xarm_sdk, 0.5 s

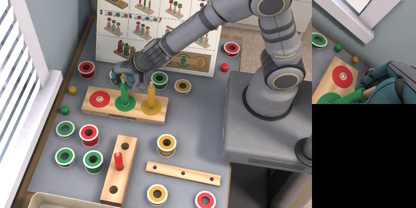R 493 24 894, 0 0 -100, 95 -32 0, 17, tips 13 23 104, 20 53 105, 5 53 105. Base. Camera 296 720 1848, 8 -56 -83, -99 -16 2
arm.set_servo_cartesian([492.6, 23.8, 893.9, 180.0, 0.0, 71.6])
arm.set_gripper_position(182)
arm.move_thumb(12.5, 23.0, 104.5)
arm.move_index(20.3, 53.1, 105.5)
arm.move_middle(5.1, 52.7, 105.3)
base.move(0.0, 0.0, 0.0)

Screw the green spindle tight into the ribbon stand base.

arm.set_servo_cartesian([493.2, 23.8, 894.2, 180.0, 0.0, 38.1])
arm.set_gripper_position(5)
arm.move_thumb(14.1, 34.6, 101.8)
arm.move_index(19.2, 46.7, 103.7)
arm.move_middle(5.2, 46.5, 103.0)
base.move(0.1, 0.0, 0.0)
